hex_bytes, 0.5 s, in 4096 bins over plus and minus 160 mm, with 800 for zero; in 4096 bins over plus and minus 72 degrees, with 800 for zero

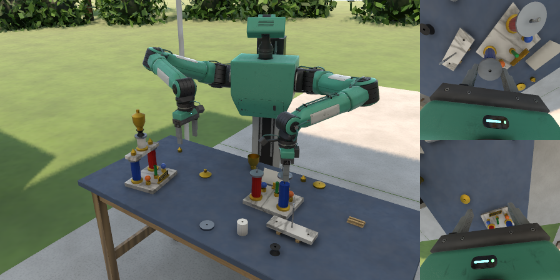R -109 596 1339, 0 100 0, -61 0 -79, 82. L 267 695 1192, 1 100 0, 13 0 99, 54. Base. Camera 869, -1 42 91, 100 3 0

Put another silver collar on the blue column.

7F97F57F880080080041A7FD80495480080080099E800800800
